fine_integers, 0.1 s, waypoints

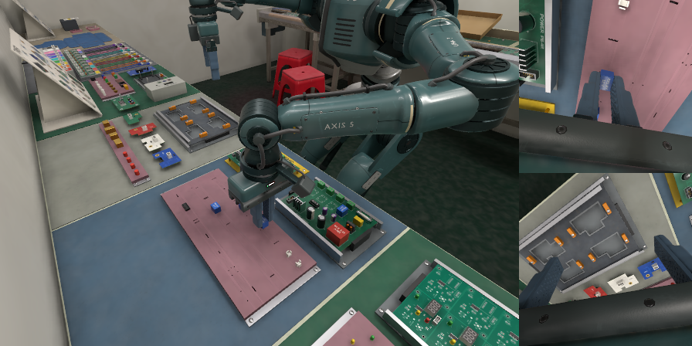R 485 -22 204, 0 0 -100, 0 100 0, 110. L 478 422 48, 1 -2 -100, 94 35 0, 14. Base. Camera 572 768 454, -20 -75 -63, -96 29 -4
48466,-2178,20428,1,31414,13,11000,47785,42177,4774,17860,25624,-214,1441,0,0,0

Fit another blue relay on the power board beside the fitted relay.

48463,-2185,20499,0,31413,12,11000,46064,42105,6264,15671,27016,-199,0,-25,-32,2
